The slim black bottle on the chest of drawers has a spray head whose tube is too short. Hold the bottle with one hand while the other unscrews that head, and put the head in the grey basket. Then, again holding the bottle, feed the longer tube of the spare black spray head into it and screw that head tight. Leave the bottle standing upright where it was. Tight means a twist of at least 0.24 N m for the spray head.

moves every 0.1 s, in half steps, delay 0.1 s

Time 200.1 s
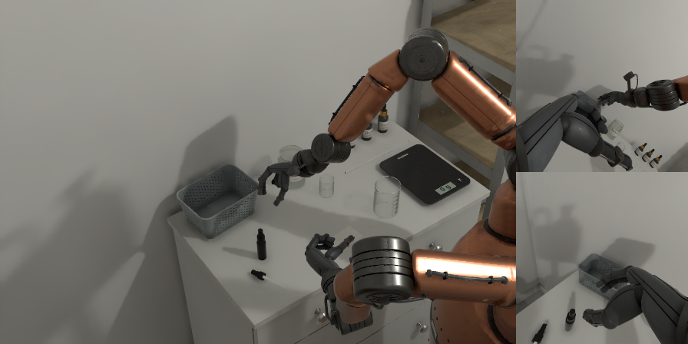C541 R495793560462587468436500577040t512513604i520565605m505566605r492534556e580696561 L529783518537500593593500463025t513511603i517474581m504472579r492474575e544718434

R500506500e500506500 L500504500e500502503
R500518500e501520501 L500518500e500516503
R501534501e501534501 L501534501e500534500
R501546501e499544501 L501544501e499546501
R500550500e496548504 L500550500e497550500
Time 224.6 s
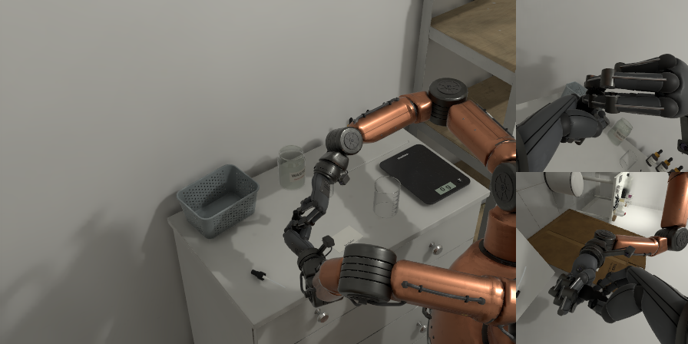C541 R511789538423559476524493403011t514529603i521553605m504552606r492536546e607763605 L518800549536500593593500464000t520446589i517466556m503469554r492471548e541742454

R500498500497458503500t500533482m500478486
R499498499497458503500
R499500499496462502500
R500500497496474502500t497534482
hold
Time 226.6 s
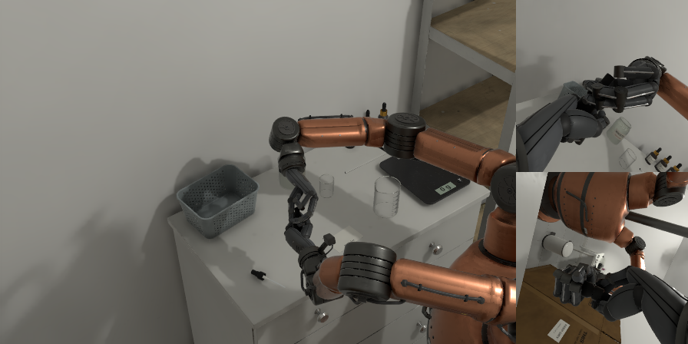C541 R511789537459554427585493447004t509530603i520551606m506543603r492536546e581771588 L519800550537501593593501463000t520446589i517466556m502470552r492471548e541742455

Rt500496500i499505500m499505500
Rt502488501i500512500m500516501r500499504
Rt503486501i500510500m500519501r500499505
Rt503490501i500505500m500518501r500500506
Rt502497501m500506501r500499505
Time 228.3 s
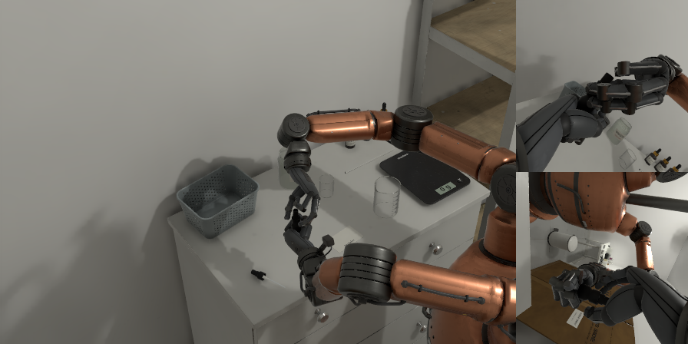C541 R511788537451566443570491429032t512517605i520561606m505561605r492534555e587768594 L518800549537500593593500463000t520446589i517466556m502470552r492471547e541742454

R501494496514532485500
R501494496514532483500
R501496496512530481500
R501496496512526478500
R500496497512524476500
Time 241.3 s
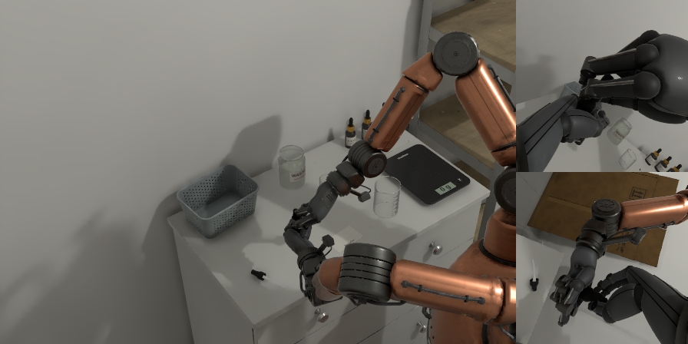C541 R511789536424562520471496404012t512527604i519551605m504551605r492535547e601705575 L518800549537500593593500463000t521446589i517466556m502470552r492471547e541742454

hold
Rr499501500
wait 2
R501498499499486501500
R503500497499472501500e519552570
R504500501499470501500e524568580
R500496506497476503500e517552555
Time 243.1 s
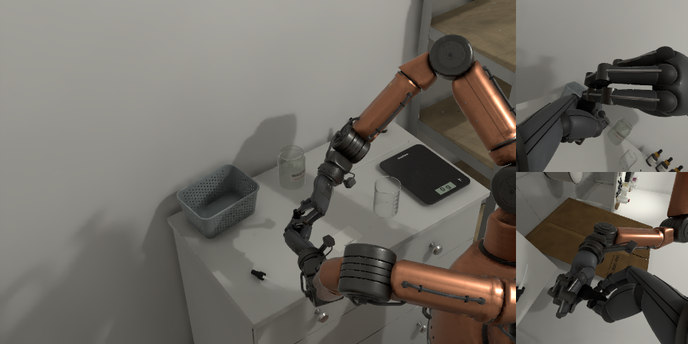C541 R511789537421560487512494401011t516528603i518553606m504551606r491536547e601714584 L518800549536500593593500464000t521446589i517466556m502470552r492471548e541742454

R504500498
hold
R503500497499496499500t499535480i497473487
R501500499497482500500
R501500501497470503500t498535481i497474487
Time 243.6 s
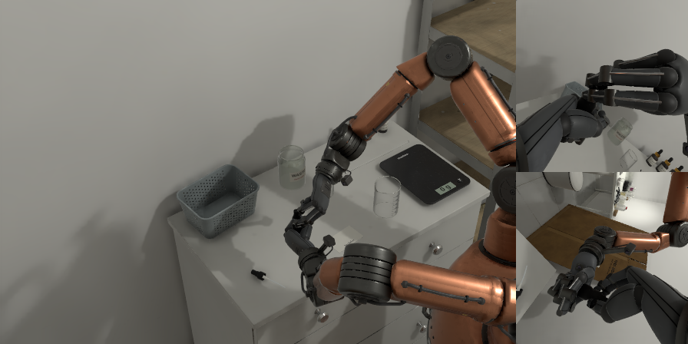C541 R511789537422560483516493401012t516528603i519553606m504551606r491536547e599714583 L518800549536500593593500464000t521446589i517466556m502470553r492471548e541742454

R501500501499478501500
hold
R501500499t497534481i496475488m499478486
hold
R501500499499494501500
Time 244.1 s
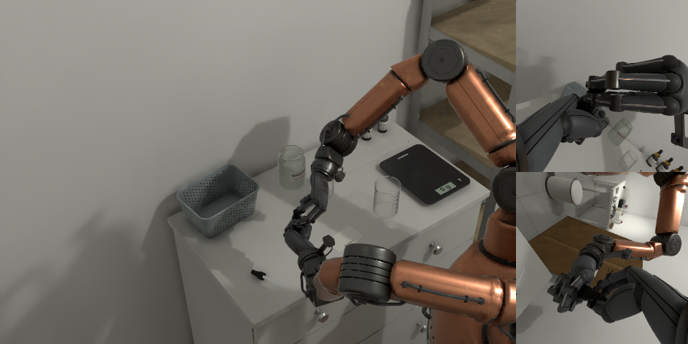C541 R511789537424560474527493404012t516528603i520553606m505552606r491536547e597715583 L518800549536500593593500464000t521446589i517466556m502470553r492471548e541742454

R500500500499482501500
R499500501497470503500
R499500501499476501500
hold
Rt497533482m497477484
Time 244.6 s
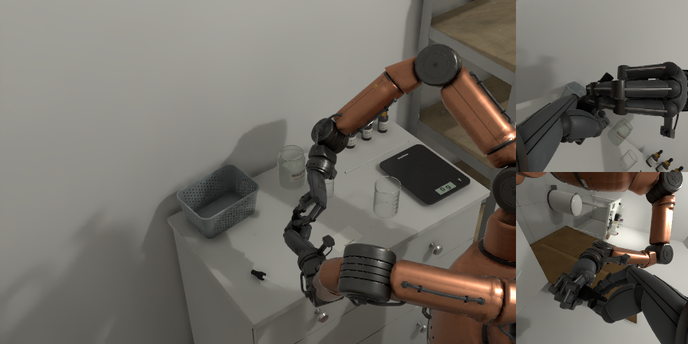C541 R511789537428559463541492409011t515529603i519553606m506552607r491536547e594718583 L518800549536500593593500464000t521446589i517466556m502470553r492471548e541742454

hold
R499500499499494501500
R497500500497482503500
R497500500499470504500
R497500500499476501500t496533482
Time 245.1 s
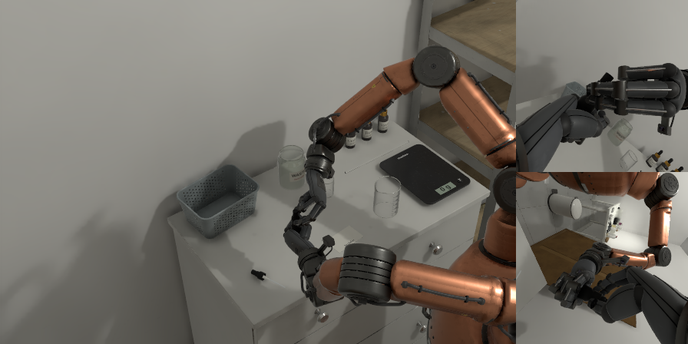C541 R511789537431558457548492413011t515529603i519553606m506552607r491536547e591720582 L518800549535500593593500465000t521446589i517466556m502469553r492471548e541742454

hold
hold
hold
R499500499499482501500t496532483m498476483
R494500500497468503500e464526485
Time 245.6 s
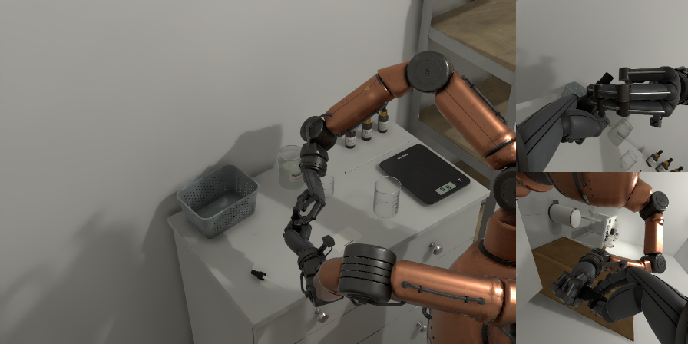C541 R511789537434558452553492416011t514529603i519553606m506552607r491536547e590721582 L518800549536500593593500464000t521446589i517466556m502469553r492471548e541742454

R494500500499476501500
Rt499534482i496478489
R499496499500498503500t502537481i497481491m499479486
hold
Rt503538480i496483492
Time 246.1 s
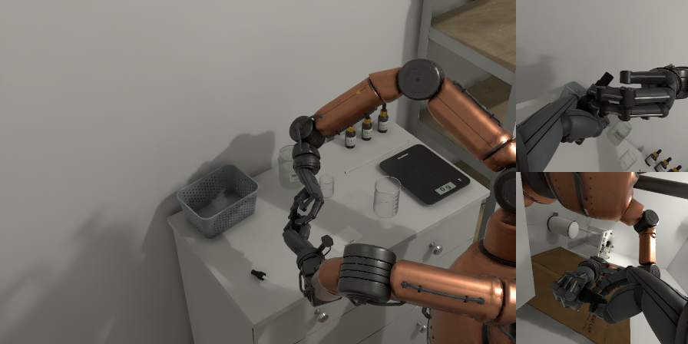C541 R511789537441557442566492425012t509525604i521549605m505550605r491536547e585724580 L518799549537500593593500463000t521446589i517466556m502470552r492471548e541742454

R494498500501498501500
R493498502500484503500e477514487
R492498503499470504500
R490498505499466504500t504538479e454534470
R492498503499466504500e454534465
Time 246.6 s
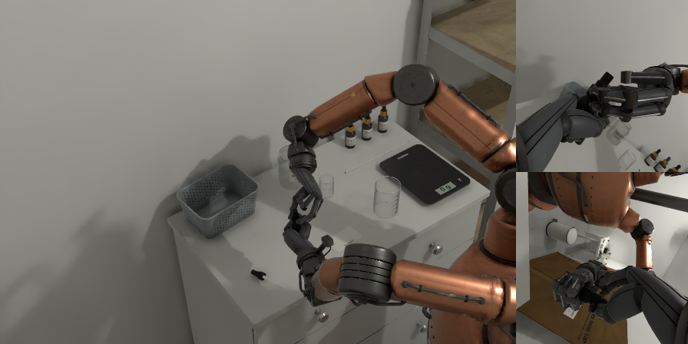C541 R511789537448556435574492434012t509525604i524549605m506550605r491536547e581728578 L518799549537500593593500463000t521446589i517466556m502470552r492471548e541742454

R493498499500478503500e474522475
Rt505538480
hold
Rt506538480i492482492
R500500500500500500500
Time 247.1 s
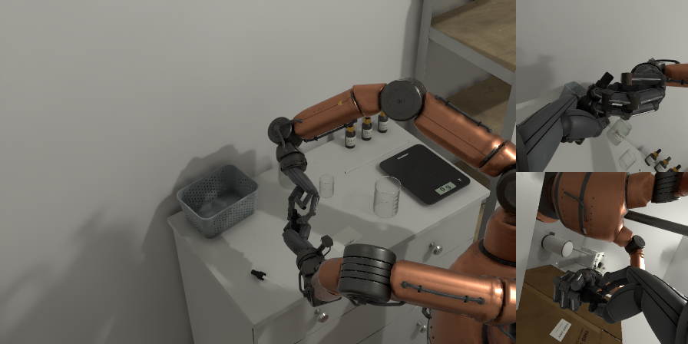C541 R511789537459555427584492447012t510525604i524549605m506551605r491536547e575733573 L518799549537500593593500463000t521446589i517466556m502470552r492471548e541742454

hold
hold
Rt506539479i491482491m498479486
R500500500500500500500
hold
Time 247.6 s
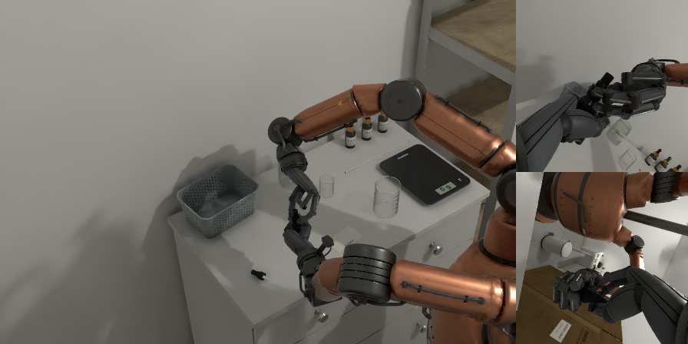C541 R512789537460556427584491447012t510525604i522548605m506550605r491536547e575733573 L518800549537500593593500463000t521446589i517466556m502470552r492471548e541742454

hold
Rt508538479i496480490
Rt508538480i496481490m498480487
Rt504519493i498491496m499489494
Rt499500500i499500500m500500501
Rt499498500i499503500m500502500
Rt500496500i500505500m500504500
Rt501491500i500512500m500511499r500499502
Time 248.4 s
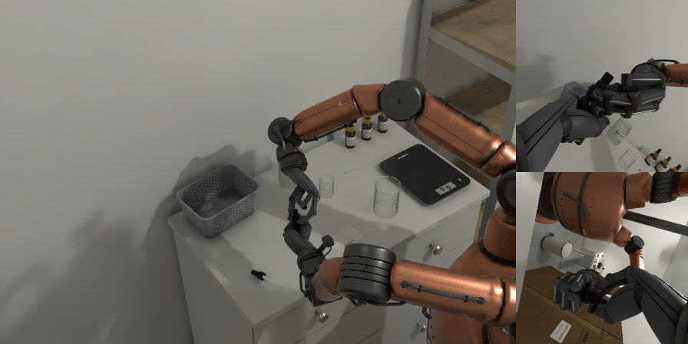C541 R512789537460556427584491447016t509523604i520551605m506553605r491536547e575733573 L518800549537500593593500463000t521446589i517466556m502470552r492471548e541742454

Rt502491500i500513500m500511500r500499504
R500498500t502495500i500508500m500506500r500499504
Rt502500500i500502500r501499505
Rr501499504
Rr500500503
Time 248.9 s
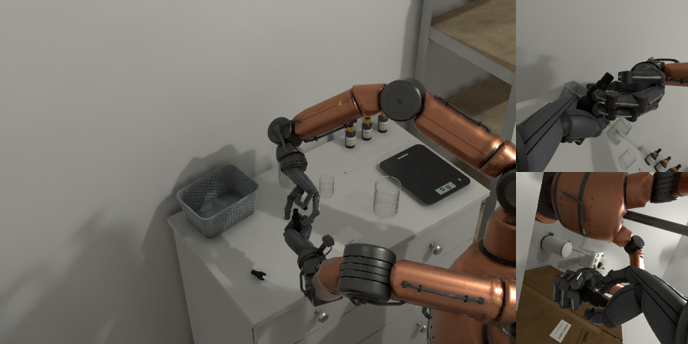C541 R511789537460556427584491447034t512515604i520562605m506562605r491534552e575733573 L518800549537500593593500463000t521446589i517466556m502470552r492471547e541742454

Rr500500502
hold
hold
R499498499506506500500
R497494497513518493500e511462486
R497490497515524487500
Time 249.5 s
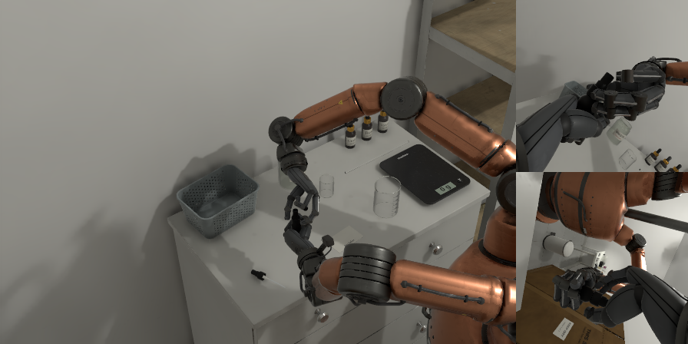C541 R511789537457560432580491441033t512517604i520562605m506562605r492534555e576729572 L518800549537500593593500463000t521446589i517466556m502470552r492471547e541742454

R500492497518524484500
R500494497519524482500
R500494497518524484500
R501494496518524484500
R501494496518524481500
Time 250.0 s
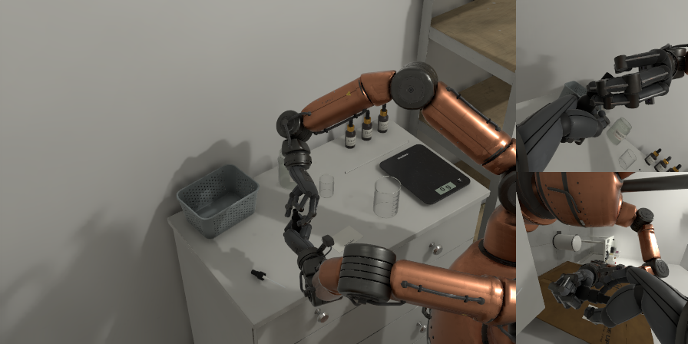C541 R511788537455577454563491423033t512517604i520562605m506562605r492534555e580718567 L518800549537500593593500463000t521446589i517466556m502470552r492471547e541742454

R500494497516524480500
R499496499515524481500
R499496499514524480500
R500498497512522476500
R498498496511522474500
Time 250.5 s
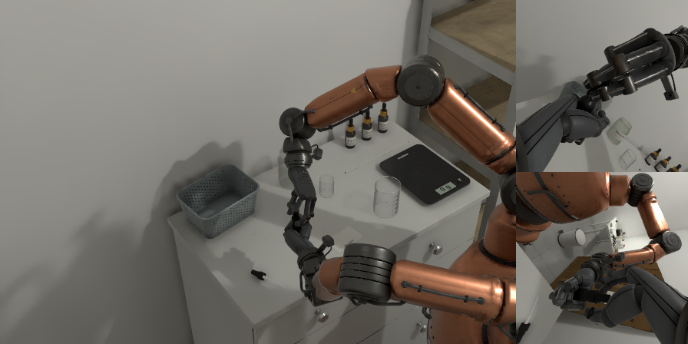C541 R511787537464590475542492410033t512517604i520562605m506562605r492534555e580713562 L518800549537500593593500463000t521446589i517466556m502470552r492471547e541742454

R497500497508522474500
R499500499508520474500
R499500499508520474500
R497500497508522474500e484504471
R497500497508522474500
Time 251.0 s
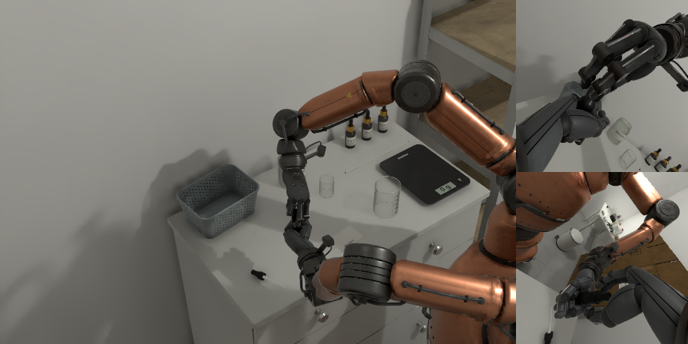C541 R510788537484598488521491403033t512517604i520562605m506562605r492534555e577714556 L518800549537500593593500463000t521446589i517466556m502470552r492471547e541742454

R497500497508522474500
R497500500508522474500
R497500500505542480500
R497500497502572489500
R501498499503592494500
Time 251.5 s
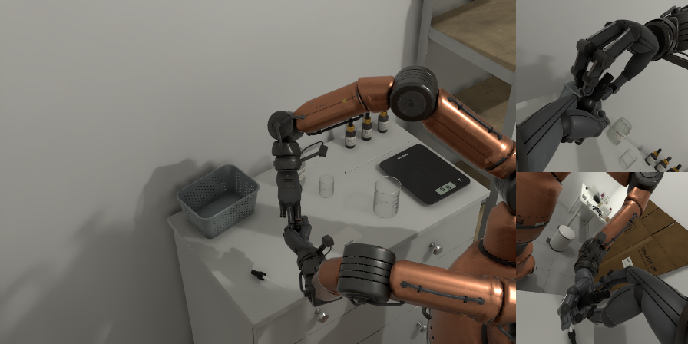C541 R510789536502600494480494402033t512517604i520562605m506562605r492534555e578711551 L518800549537500593593500463000t521446589i517466556m502470552r492471547e541742454

R501498499503596494500
R500498500501598496500
R499498499501598496500
R500500500503598494500
R500500500504598496500
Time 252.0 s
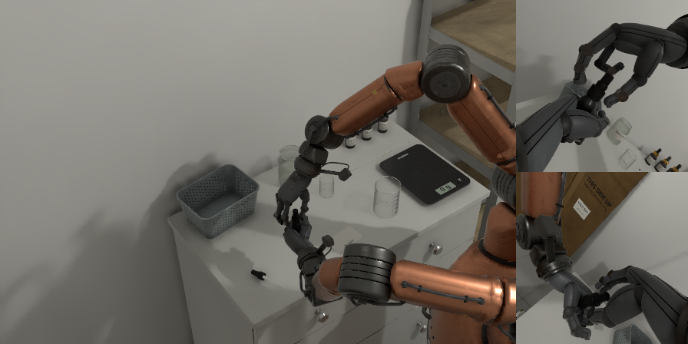C541 R510789536502600493409499458033t512517604i520562605m506562605r492534555e591697543 L518800549537500593593500463000t521446589i517466556m502470552r492471547e541742454

R500500500504596496500
R500502500504594493500
R500498500503586494500e493526321
R499492499504570498500
R499494501504560498500
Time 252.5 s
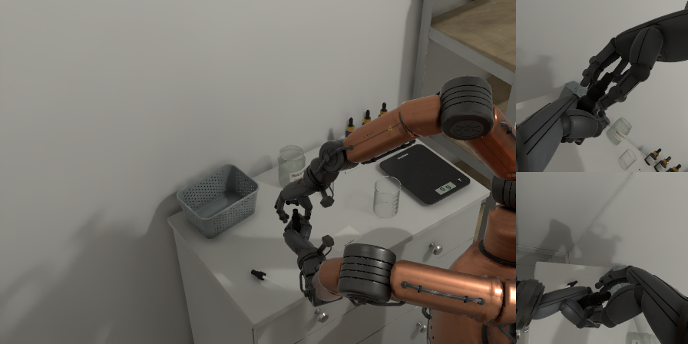C541 R510789536502600493406505533033t512517604i520562605m506562605r492534555e592697514 L518800549537500593593500463000t521446589i517466556m502470552r492471547e541742454

R497494500501552499500
R497496497501530499500e492558424
R501500499501510499500
R501500501500502500500
R501500501
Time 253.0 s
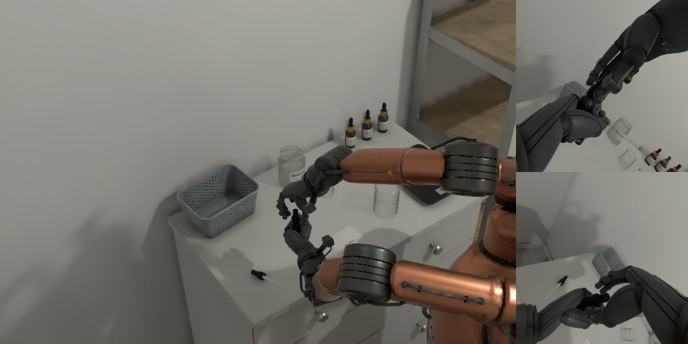C541 R510788536502600494420505560033t512517604i520562605m506562605r492534555e590711487 L518800549537500593593500463000t521446589i517466556m502470552r492471547e541742454

R500500500500496500500t500505500i500495500m500495500
R504504498500484497500e499486518
R507508501498476496500i500495500m500495500e498482526
R504506501499484499500t500504500i500495500m500495500
R501502501500494500500i500495500m500495500
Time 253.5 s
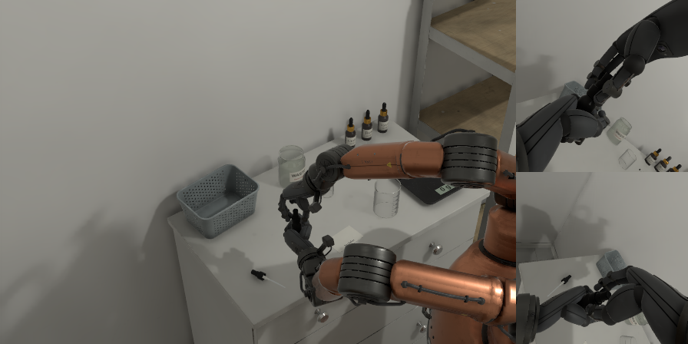C541 R511790536504600494413506550022t512522604i520556605m506556605r492534555e590708491 L518800549537500593593500463000t521446589i517466556m502470552r492471547e541742454

Rt500504500i500495500m500495500
Rt500504500i500495500m500495500
Rt500504500i500495500m499500500
R503500500499492499500t500503499i499498499m499498499
R503502500497460500500t501509497i499496498m499495497r500500498
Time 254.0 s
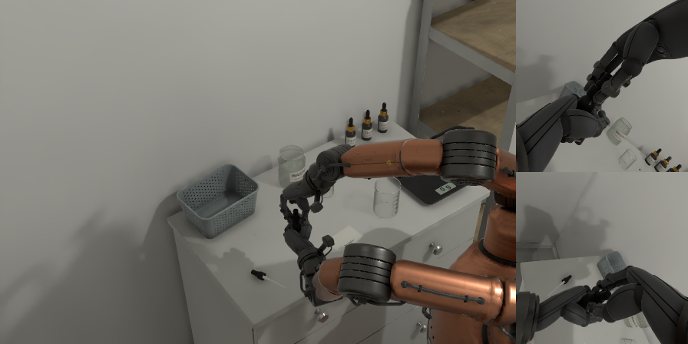C541 R511790536505600494412507547015t513525605i521551606m505553606r492534555e590707493 L518800549537500593593500463000t521446589i517466556m502470552r492471547e541742454

R501502501496430504500t501513496i498494498m500492497
R500500503495412506500m500494498r500500497
R501496501495400506500t500513496i499493498m500494498
R499494499496396507500t500514495i499492497m500493497r500500498
R499494499496396507500r500500498
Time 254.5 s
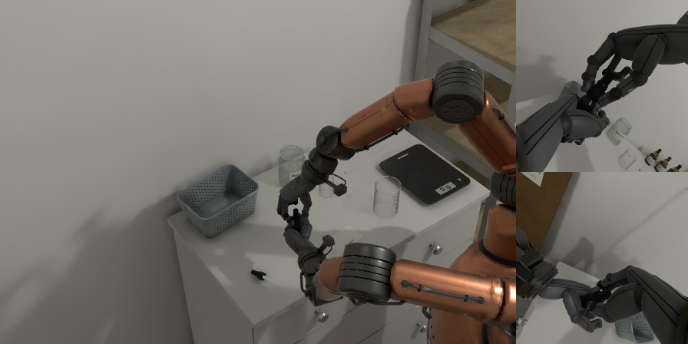C541 R511789536504600494406502467013t513526604i520551605m505551605r492534552e589696531 L518800549537500593593500463000t521446589i517466556m502470552r492471547e541742454

R500496500495396506500r500500498
R501496501493396504500i499493498r500500498
R503498503493398504500r500500498
R503498503495398506500t499515495i498493497r500501498
R504498501495396506500t499514495i498492497r500501498
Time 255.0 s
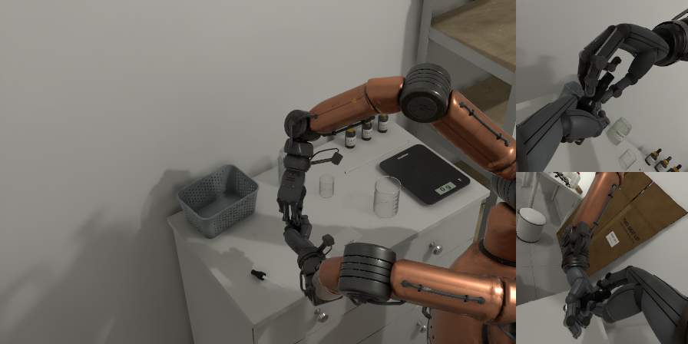C541 R511789537504600494476495403013t513526604i520551605m505552605r492534549e576710542 L518799550537500593593500463000t521446589i517466556m502470552r492471547e541742454

R504498501495396506500
R501498501496398504500
R501496501496400504500r500501499
R503496500497430503500
R503496500499472501500
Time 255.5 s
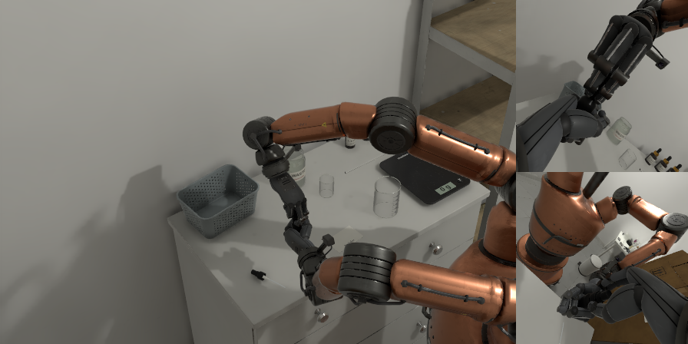C541 R511789537504600494560493420013t512526604i520550605m505552605r492536547e563730542 L518800550537500593593500463000t521446589i517466556m502470552r492471547e541742454

hold
R501496501500500500500
hold
hold
Rt502513496i499494498
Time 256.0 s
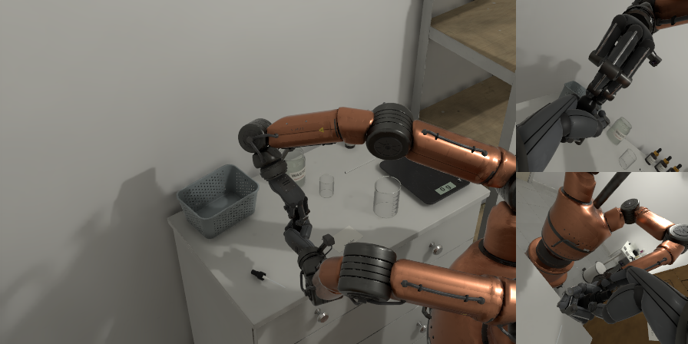C541 R511789537504600494563492422013t511526604i520550605m505552605r492536547e563731542 L518800550537501593593500463000t521446589i517466556m502470552r492471547e541742454

Rt501506499i500497499m500497499
Rt500499500i500501500m500501500
Rt500498500i500503500m500503500
Rt500496500i500505500m500504500
Rt501494500i500507500m500506500r500499503
Rt501496500r500498505
R501500499m500503500r500498505
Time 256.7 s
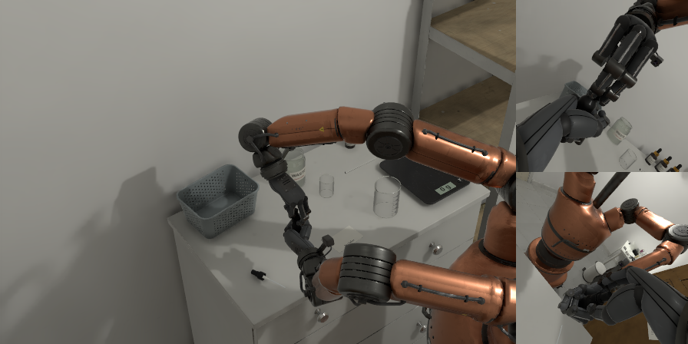C541 R511788537504600494562493422022t511522604i520555605m505557605r492536547e563731542 L518800549537500593593500463000t521446589i517466556m502470552r492471547e541742454

R501500499500502500500i500502500r500499505
R501500499501532499500r500500504
R500500500504574496500
R501498499504596496500t501500501
R501498499504602496500
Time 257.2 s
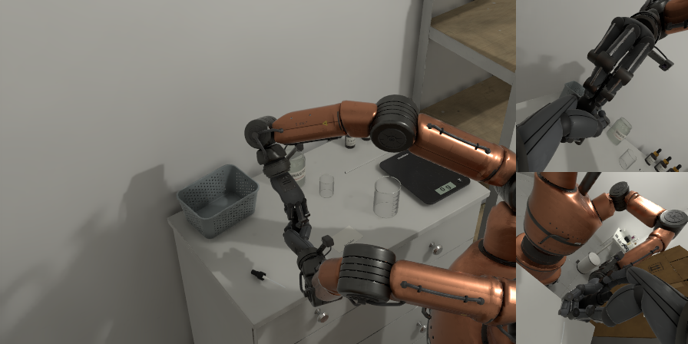C541 R511789537504600494530493405027t512520604i520559605m505560605r492534555e569720543 L518800549537500593593500463000t521446589i517466556m502470552r492471547e541742454

R501498499504602496500
R500500497505602494500
R501500499505602494500
R500500500505602494500
R500502500505602494500
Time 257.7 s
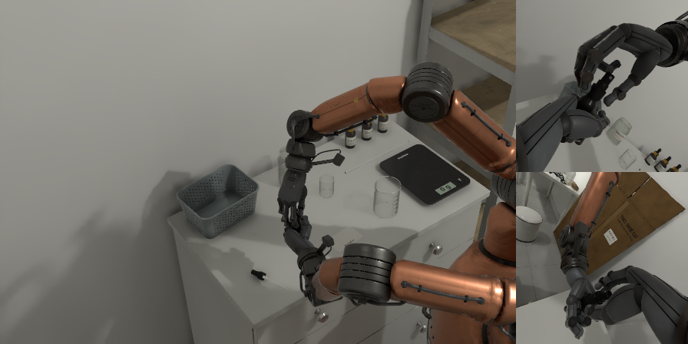C541 R511789537504600494437498422027t513520605i520559605m505560605r492534555e584701538 L518800549537500593593500463000t521446589i517466556m502470552r492471547e541742454

R500502500505602494500
R500502500505602494500
R501502499505602494500
R499500499505598494500
R496498499507590496500
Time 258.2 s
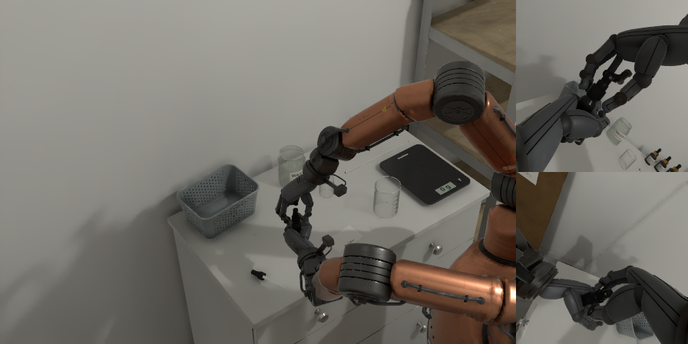C541 R511790536505600493400505499027t513520605i520559605m505560605r492534555e591696521 L518800549537500593593500463000t521446589i517466556m502470552r492471547e541742454

R497494497506572497500
R499494499504538498500
hold
R500502503500502500500
hold
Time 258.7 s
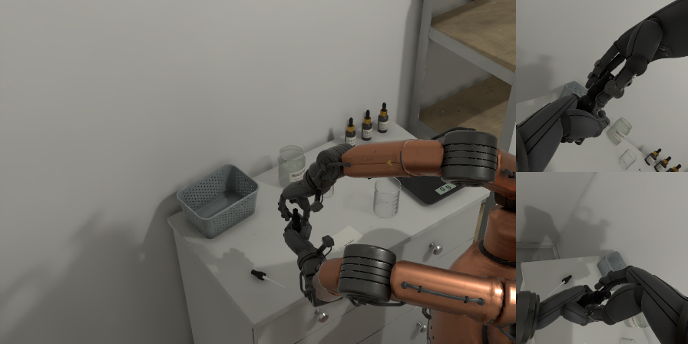C541 R511789536504600494413507549027t513520605i520559605m505560605r492534555e590709491 L518800549537500593593500463000t521446589i517466556m502470552r492471547e541742454

hold
hold
hold
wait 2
Rt500506500i500496500m500495500
hold
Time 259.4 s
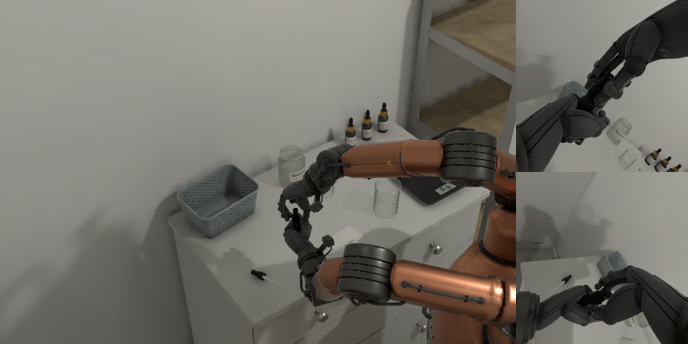C541 R511789536504600494413507549027t513520605i520559605m505560605r492534555e590709491 L518800549537500593593500463000t521446589i517466556m502470552r492471547e541742454

R501500501t500506500i500496500m500495500
Rt500506500i500496500m500495500
Rt500500499i500496500m500495500
Ri500496500m500495500
Rt500505499i500499500m500499499
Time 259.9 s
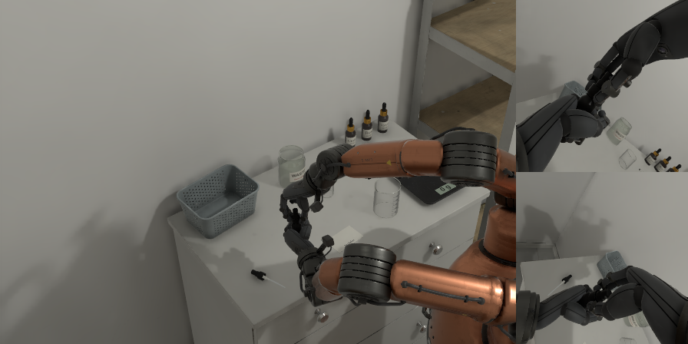C541 R511790536504600494413507549016t513525605i520554605m505552606r492534555e590709491 L518800549537500593593500463000t521446589i517466556m502470552r492471547e541742454

Rt501513497i499498499m500497498r500500499
R501500499t501519495i499495498m500495497r500500497
Rt502520493i499493497m499492496
R500500500499486501500t502518494
R500502500496452502500i499492498r500500498e505436609
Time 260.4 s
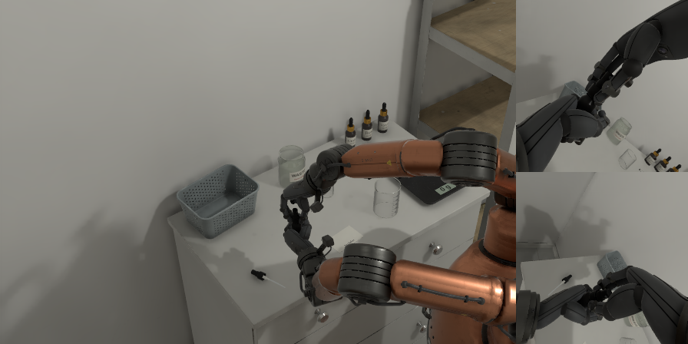C541 R511790536504600494412507548012t512528604i520553605m505552605r492534553e590707494 L518800549537500593593500463000t521446589i517466556m502470552r492471547e541742454

R501504501496422502500m500493497r500500498
R503502503496406504500r500500498
R500498500496398507500
R500496497495394509500i498491497r500500498
R500498497493394507500
